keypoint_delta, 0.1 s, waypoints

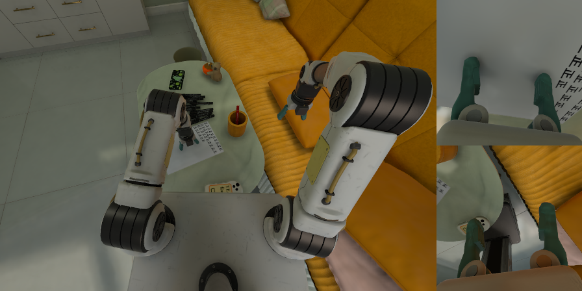R 272 567 440, 0 100 0, 100 0 -2, 72. L -149 850 478, 0 100 0, 91 0 42, 72. Camera 1313, 0 87 49, 100 0 0

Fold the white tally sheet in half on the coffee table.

R500500500 L500503499493499497507500504
